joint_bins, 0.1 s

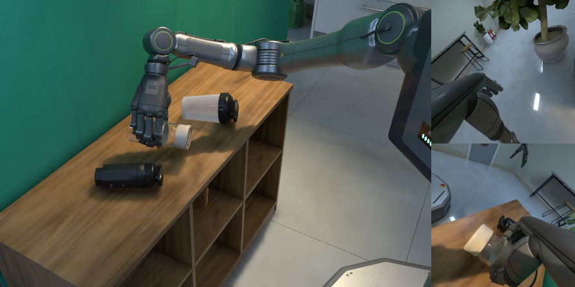R joints 24 55 85 83 -92 -58, 593 -518 719, 0 -7 -100, 40 91 -7, 64, tips 19 13 148, 24 95 149, 4 95 149, -15 95 144, -33 92 130. L joints 42 18 102 15 -105 15, 729 265 799, 0 0 -100, -100 0 0, 114, tips 18 13 147, 25 -124 148, 5 -125 149, -15 -125 145, -33 -123 122. Torso joints 541. Camera 703 494 1451, -20 -77 -61, -97 25 0

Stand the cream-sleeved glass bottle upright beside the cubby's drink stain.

126 131 137 127 121 124 111 128 128 128 128 128 128 128 128 128 128 128 128 128 128 128 128 128 128 128 128 128 255 128 128 128 128 128 128 128 128 128 128 128 128 128 128 128 128
